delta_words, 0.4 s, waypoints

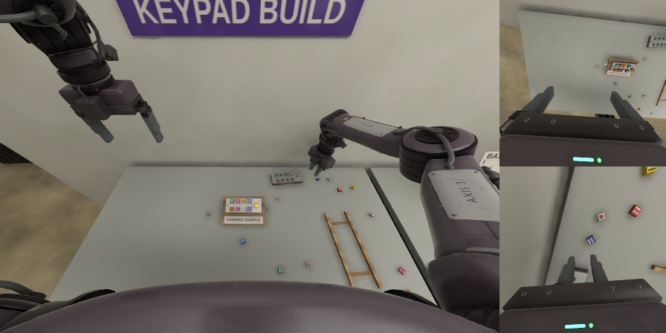R 307 633 478, -1 100 0, 42 0 -91, 29. L -275 263 299, 0 100 0, 100 0 0, 110. Base. Head 0 51. Camera 695, 0 78 62, 100 0 0

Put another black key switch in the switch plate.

R right 79 down 20 near 8 ccw 12 L right 0 B500500500
